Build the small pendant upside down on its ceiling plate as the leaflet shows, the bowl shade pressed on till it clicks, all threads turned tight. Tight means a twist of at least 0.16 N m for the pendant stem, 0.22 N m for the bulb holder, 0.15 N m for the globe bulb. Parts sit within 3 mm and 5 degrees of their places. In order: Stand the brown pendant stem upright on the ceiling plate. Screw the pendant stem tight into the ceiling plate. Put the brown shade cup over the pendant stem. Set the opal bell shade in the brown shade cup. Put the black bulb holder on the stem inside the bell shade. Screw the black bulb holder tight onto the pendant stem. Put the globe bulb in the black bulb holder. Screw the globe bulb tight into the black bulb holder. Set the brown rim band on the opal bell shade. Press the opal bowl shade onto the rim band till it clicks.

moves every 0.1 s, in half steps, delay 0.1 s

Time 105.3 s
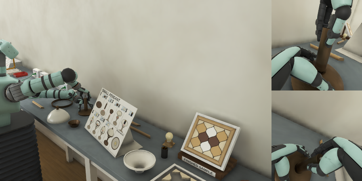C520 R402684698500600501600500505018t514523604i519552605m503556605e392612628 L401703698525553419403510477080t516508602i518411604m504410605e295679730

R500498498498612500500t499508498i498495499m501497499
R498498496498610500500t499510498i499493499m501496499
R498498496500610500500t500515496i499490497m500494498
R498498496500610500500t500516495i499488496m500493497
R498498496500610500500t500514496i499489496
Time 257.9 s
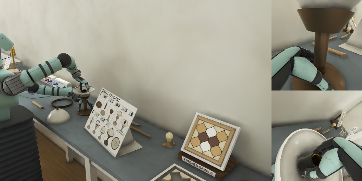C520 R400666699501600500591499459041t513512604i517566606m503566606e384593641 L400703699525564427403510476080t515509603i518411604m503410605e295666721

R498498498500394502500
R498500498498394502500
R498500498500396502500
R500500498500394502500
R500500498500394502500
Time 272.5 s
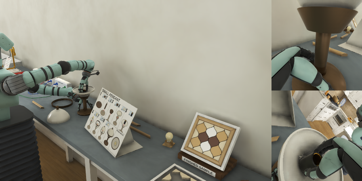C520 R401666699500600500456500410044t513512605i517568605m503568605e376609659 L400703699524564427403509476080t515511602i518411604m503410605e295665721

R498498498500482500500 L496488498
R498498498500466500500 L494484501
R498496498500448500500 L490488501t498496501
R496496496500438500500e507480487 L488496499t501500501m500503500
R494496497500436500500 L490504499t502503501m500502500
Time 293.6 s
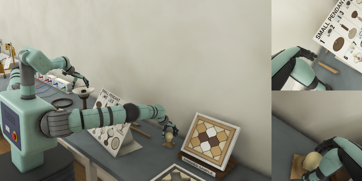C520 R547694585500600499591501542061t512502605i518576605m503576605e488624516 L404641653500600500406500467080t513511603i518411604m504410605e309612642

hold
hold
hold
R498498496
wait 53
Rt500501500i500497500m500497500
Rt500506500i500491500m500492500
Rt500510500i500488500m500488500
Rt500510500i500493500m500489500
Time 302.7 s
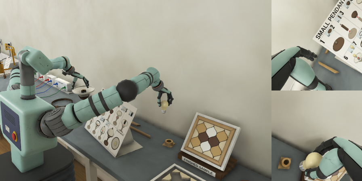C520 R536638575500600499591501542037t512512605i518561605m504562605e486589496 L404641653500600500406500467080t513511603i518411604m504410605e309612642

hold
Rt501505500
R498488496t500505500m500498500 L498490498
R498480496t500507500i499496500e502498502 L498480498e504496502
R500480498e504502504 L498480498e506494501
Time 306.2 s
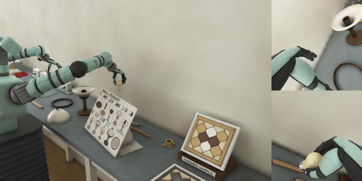C520 R467635660500600499591501542036t513513604i518561605m503562605e419590578 L334639739500600500405500468080t513511603i518411604m504410605e242611725

Rt500505500i500497500 B504552500
B504548500
Rt500504500 B504542500
B503536500
Rt499503500i500498500 B502529500
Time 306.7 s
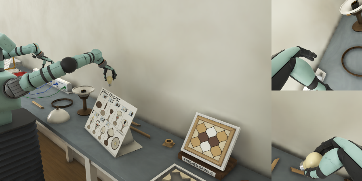C520 R449635682500600499591500542037t513512605i518561605m503562605e401590600 L317639760500600500405500468080t513511603i518411604m504410605e225611747

B502522500
Rt499502500m500499500 B501515500
B501508500
Ri500499500
Rt501502500
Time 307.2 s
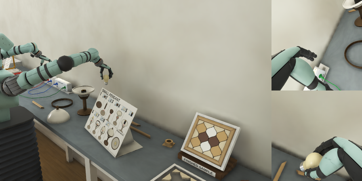C520 R444635689500600499591500541037t512511605i518561606m503562605e394590609 L311639767500600500405500468080t513511603i518411604m504410605e218611756

hold
hold
Rt500505499i500497499
Rt500506499m500498500
hold
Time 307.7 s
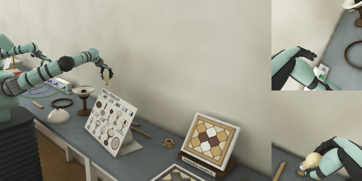C520 R444635688500600499591500542037t513512605i518561605m503562605e394590609 L312639767500600500405500468080t513511603i518411604m504410605e217611756

Rt500504500
Rt500503500i500498500
hold
hold
Rt500503500
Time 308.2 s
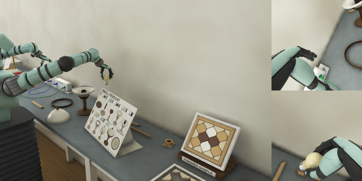C520 R444635688500600499591501542037t513512605i518561605m503562606e394590609 L312639767500600500405500468080t513511603i518411604m504410605e218611756

Rt500502500
Ri500499500
hold
hold
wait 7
R474500505500488500500 L518512484498496498500
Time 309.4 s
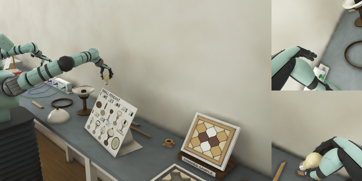C520 R444635688500600499591501542037t512511605i518561606m503562606e394590609 L312639767500600500405500468080t513511603i518411604m504410605e218611756

R449504511500474500500 L539530470496492496500
R431508515500464500500 L554542460493490495500
R419510516502458500500 L566548453493488493500
R411510519502454502500 L571552449493486491500
R410510521500452502500 L571554447493486491500
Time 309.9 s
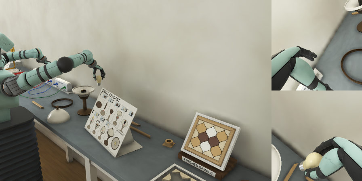C520 R427638693501600500574500567037t512511605i518561606m503562606e395590604 L326650757505600495409502459080t513511603i518411604m504410605e228617760

R408510521500450502500 L571554449493486491500
R408510521500450502500 L571554449493486491500
R411510519500454502500 L573554448491488493500
R419512518500458502500 L573554448491488493500
R443520512500470500500 L571556449493486491500
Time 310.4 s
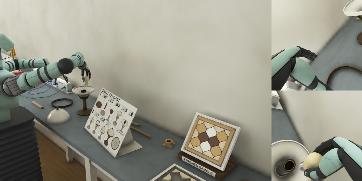C520 R403642699500600500537500593037t512511605i518561606m503562606e395591603 L347666743513598488415505447080t513511603i518411604m504410605e249630761

R466526505500484500500 L571556447493486491500
R484516502502492502500 L571554449493486491500
L571556449491486489500
L571556447486488485500
L567552445480490480500
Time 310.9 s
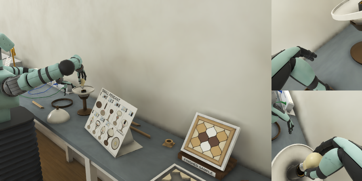C520 R397646701500600500526500597037t512511605i518561606m503562606e396594604 L368682728523596482423507436080t513511603i518411604m504410605e269645753

L561548446473494473500
R496496500 L557544446468496465500
L555542446466498463500
L555538444466500465500
L551530449473500473500e521546446
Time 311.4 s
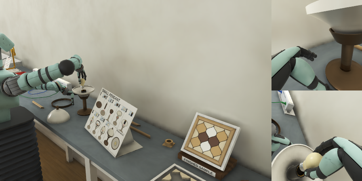C520 R397646701500600500526500597037t512511605i518561606m503562606e396594604 L386695711548577458428508431080t513511603i518411604m504410605e277664739

L544524455482498482500e525530451
L534516462491498489500e526518459
L523506474495500494500e521508470
L511500487e513502485
Le504500496
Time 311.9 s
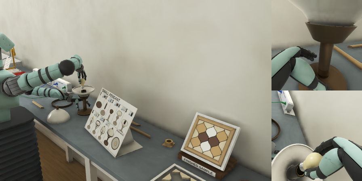C520 R397646700500600500526500597037t512511605i518561606m503562606e396594604 L397699700557565449429508430080t513511603i518411604m504410605e284672727

hold
hold
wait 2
R496496500
L496498502
hold
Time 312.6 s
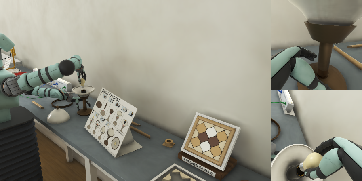C520 R397646701500600500526500597037t512511605i518561606m503562606e396594604 L397699700557565449429508430080t513511603i518411604m504410605e284672726

hold
hold
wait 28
R500500496501500494500 L505502491500500498500
R501502492503500490500 L511510485
R501504492 L507512489
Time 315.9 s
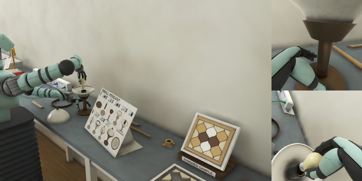C520 R397647700503600501526498596037t512511605i518561606m503562606e396594604 L398700700558564449429508430080t513511603i518411604m504410605e284672726

R502506496 L500510496
R500508498 L498510500
R496510500 L496510502
R496512500 L496510500
R498512500 Lm498501500
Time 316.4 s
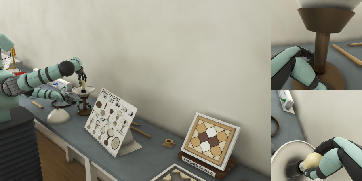C520 R398650699504600502526497596037t512511605i518561606m503562606e397595603 L399703699558564449429509430080t515512603i518411604m506409605e285673723

R500512500 Lt496498501
R500512500 Lm497503501
R498508500 Lt495497501m496503501
R498504500 Lm496504501
Lt495496501
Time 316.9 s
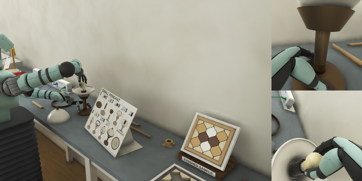C520 R398653699504600502526497596037t512511605i518561606m503562606e397597604 L399703699558564449429509430080t515512603i518411604m506409604e285674723

R498498500 Lt494496501m495504501
Lm495505502
Rt500502500 Lt494495501m494505502
Lt494495501m494506502
Lt494495501
Lt494495501
R500500502 Lt494494501m495507501
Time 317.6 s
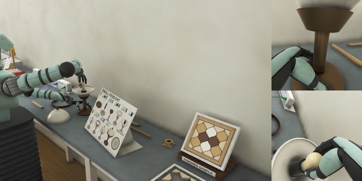C520 R398653699504600502526497596037t512511605i518561606m503562606e397597604 L399703698558564449429509430080t513512603i518411604m504408605e285674723

Rt500503500
Lm495508501
hold
Lt494493501
Rt500501499 Lm495508501
Lt494492501m495509501
hold
Lt494491502
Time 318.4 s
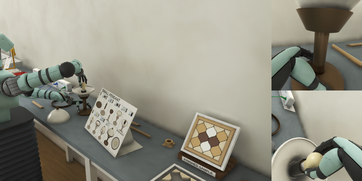C520 R398654700504600502526497596036t513513604i518561606m503563606e397597604 L399703698558564449429509430080t513511603i518411604m504408605e285674723

L498506502500498502500t494491502m495510502
Lt494490502m495511502
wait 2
Lt495490501m496511502
Lt495491501
L498508504t495492501m496512502
L498508504
Lt494495500
Lm496513502
Lm496513501
Lt493494500m496514501
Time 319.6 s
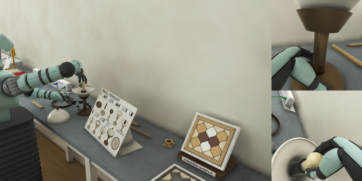C520 R398654699504600502526497596037t513513604i518561606m503563606e397597604 L399703698559564450429510430080t513511603i518411604m503409605e285674723

Lt492494500
hold
hold
Lt493494500m496514501
hold
Lt493493500m497515501
Lt493494500
hold
hold
hold
Lm496515502
hold
Lm496516502
hold
hold
Lt493494500
hold
hold
Lt494494501
Lm497517501
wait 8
Lt494494500
hold
hold
hold
Lm496516501
R498496500500508500500 Lt493496500
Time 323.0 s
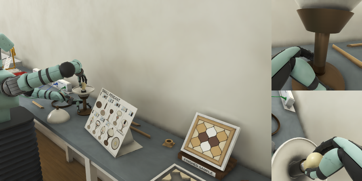C520 R398654700504600502526497596037t513513604i518561606m503563606e397597604 L399703699559564450429510430080t514509602i518411604m504410605e285674723

R498496500500528498500
R498498500500554498500
R500498502500582500500
R500498504500602500500
R500498502500612498500
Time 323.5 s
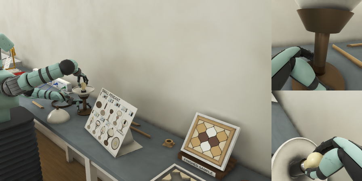C520 R398654700505600500561497579037t512513604i518561606m503563606e396594610 L399703699559564450429510430080t514510602i518411604m504410605e285674723

R500496502500612498500
R502496500500612498500
R502496498500612498500
R500498498498612498500
R500498498498612498500
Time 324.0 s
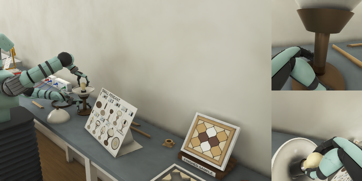C520 R399654700502600496599497484037t513513604i518561606m503563606e386589634 L399703699559564450429510430080t514510602i518411604m504411605e285674723

R500496498500612498500
R498496496500612498500
R498498496500612500500
R496498498500596500500
R494496501500554500500
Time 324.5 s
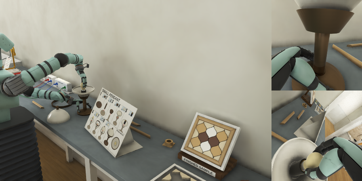C520 R400654699498600495533496406037t513513604i518561606m503563606e374596654 L399703699559564450429510430080t514510602i518411604m504411605e285674723

hold
R496496500500502500500i499497500
Rt500501501
Ri499496499
hold
Ri500497499
hold
